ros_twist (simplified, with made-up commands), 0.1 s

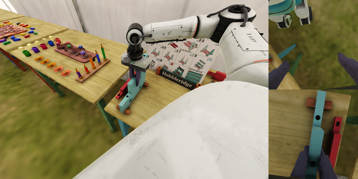R 438 -285 117, 0 0 -100, 92 38 0, 22. L 319 194 389, 0 0 -100, 0 100 0, 128. Base. Head -37 50. Camera 132 -47 523, 51 -39 -77, -61 -80 0

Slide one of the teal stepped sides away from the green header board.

right_twist: {linear: {x: -0.002, y: 0.027, z: -0.031}, angular: {x: 0.00, y: 0.00, z: 0.00}}
right_gripper: {position: 0.000}
left_twist: {linear: {x: 0.000, y: 0.000, z: 0.000}, angular: {x: 0.00, y: 0.00, z: 0.00}}
left_gripper: {position: 0.128}
cmd_vel: {linear: {x: 0.000, y: 0.000}, angular: {z: 0.00}}
head: {pan: 0.00, tilt: 0.00}
